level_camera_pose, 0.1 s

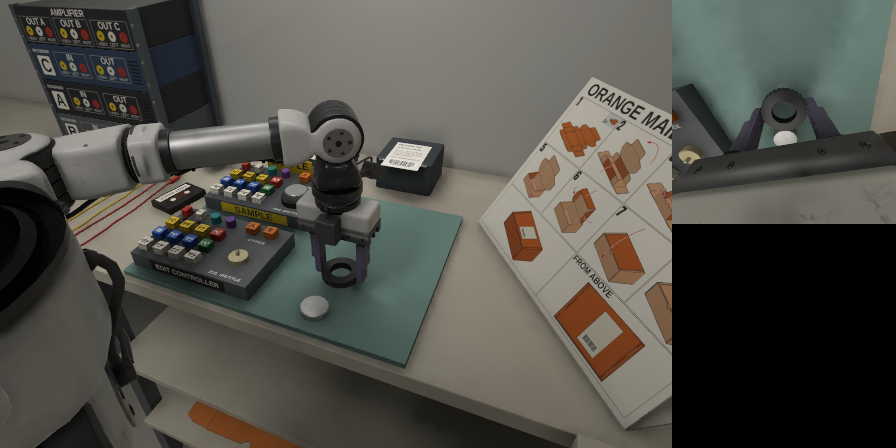R -10 444 522, 0 100 0, 91 0 -42, 58. Base. Camera 470, -2 57 82, 100 4 0
R497611380500600500591500458058 B500500500

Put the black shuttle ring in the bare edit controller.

R488603382500600500591500458048
